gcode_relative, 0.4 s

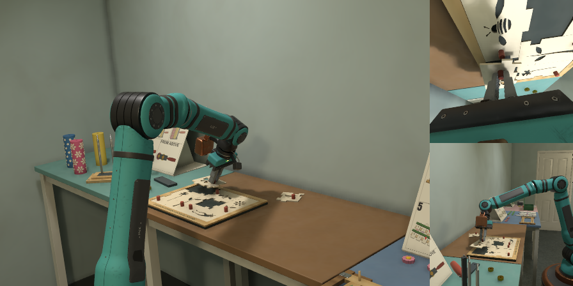R 599 526 844, -18 46 -87, -93 -37 0, 11. Camera -192 -1254 1466, 40 88 -24, 90 -43 -7

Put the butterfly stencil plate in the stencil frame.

G91 G1 X-10.3 Y13.0 Z-22.2 A-0.1 B-0.2 C6.4 S0.0
